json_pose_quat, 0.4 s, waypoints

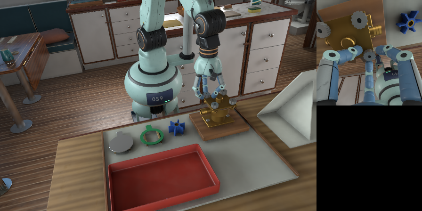R 409 102 138, 0 0 -100, -68 -73 0, 32, tips 0 -24 146, 20 12 146, -21 12 147. Base. Camera 1074 -208 593, -81 15 -56, 24 97 -8
{"arm": {"position": [0.409, 0.102, 0.138], "rotation": [0.002, -0.930, 0.367, 0.001], "gripper": 0.032, "thumb": [0.000, -0.024, 0.146], "index": [0.020, 0.012, 0.146], "middle": [-0.021, 0.012, 0.147]}, "base": [0.000, 0.000, 0.000]}

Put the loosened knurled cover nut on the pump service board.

{"arm": {"rotation": [0.002, -0.932, 0.362, 0.001], "gripper": 0.017, "thumb": [0.000, -0.018, 0.145], "index": [0.013, 0.008, 0.145], "middle": [-0.014, 0.008, 0.145]}}
